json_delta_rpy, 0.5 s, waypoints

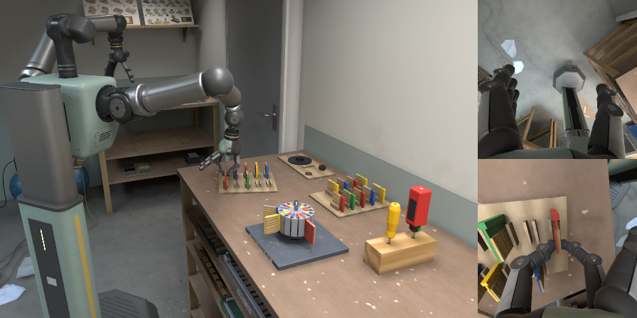R 346 -479 68, -8 14 -99, -43 89 16, 3, tips 0 -10 145, 23 104 128, 0 10 147, -23 104 128. L 606 239 375, 0 0 -100, 0 -100 0, 126, tips 0 76 145, 23 -74 147, 0 -74 147, -23 -74 147. Base. Camera -987 -1121 678, 86 38 -35, 40 -92 -1

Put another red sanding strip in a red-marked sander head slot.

{"right": {"position": {"x": -0.8, "y": -0.3, "z": 39.7}, "rotation": {"roll": 0.1, "pitch": 0.1, "yaw": -0.3}, "grip": 0.00, "thumb": {"thumb_x": 0.0, "thumb_y": 12.7, "thumb_z": -5.9}, "index": {"index_x": 0.0, "index_y": -0.3, "index_z": 0.3}, "middle": {"middle_x": 0.0, "middle_y": -14.1, "middle_z": -6.0}, "ring": {"ring_x": 0.0, "ring_y": -0.3, "ring_z": 0.3}}, "left": {"position": {"x": 0.0, "y": 0.0, "z": 0.1}, "rotation": {"roll": -0.1, "pitch": -0.1, "yaw": 0.0}}}
